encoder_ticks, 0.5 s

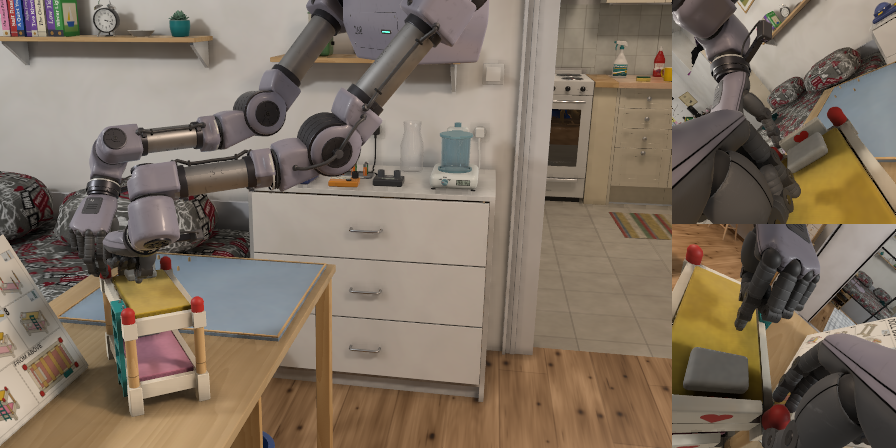R joints 36 -8 52 26 -69 -64, 609 -99 193, 0 0 -100, 47 88 0, 25, tips 15 27 124, 22 68 125, 5 66 125, -11 40 66, -27 38 59. L joints 33 -9 53 49 -75 -85, 567 6 199, 6 -34 -94, -16 93 -34, 0, tips 21 -44 80, 20 -47 124, 5 -44 75, -11 -40 66, -27 -37 60. Torso joints 659. Base. Camera 736 1325 679, -38 -88 -28, -92 40 0
2452,1957,2645,2346,1262,1325,25,15,27,124,22,68,125,5,66,125,-11,40,66,-27,38,59,2420,1946,2648,2611,1197,1077,0,21,-44,80,20,-47,124,5,-44,75,-11,-40,66,-27,-37,60,659,0,0,2048

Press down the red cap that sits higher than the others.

2451,1957,2646,2346,1261,1325,3,15,29,125,22,60,125,5,63,124,-11,40,66,-27,38,58,2430,1950,2604,2622,1218,1049,0,21,-44,81,20,-46,125,5,-44,74,-12,-39,67,-27,-37,60,659,0,0,2048
